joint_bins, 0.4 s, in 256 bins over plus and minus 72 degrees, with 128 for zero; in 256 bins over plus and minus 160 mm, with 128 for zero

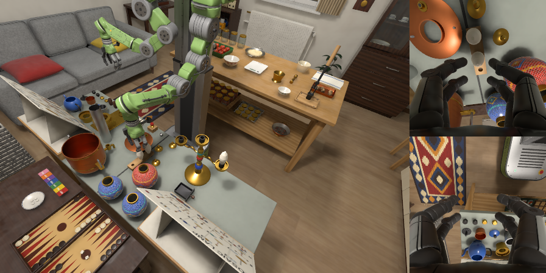R joints 70 -49 86 74 123 144 -42, 185 -483 181, 0 0 -100, -8 100 0, 65, tips 18 -40 146, 18 40 146, -18 40 146, -18 -40 146. L joints -2 12 37 57 129 136 29, 569 179 133, 0 0 -100, 22 98 0, 35, tips 19 25 147, 18 -26 147, -18 -26 146, -18 26 147. Torso joints 733. Base. Camera 939 749 883, -61 -33 -72, -56 82 10

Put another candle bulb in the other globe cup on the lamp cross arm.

128 128 128 128 128 128 128 132 128 128 128 128 128 128 128 128 128 128 128 128 128 131 115 128 139 112 139 70 128 128 128 128 128 128 128 128 128 128 128 128 128 128 128 128
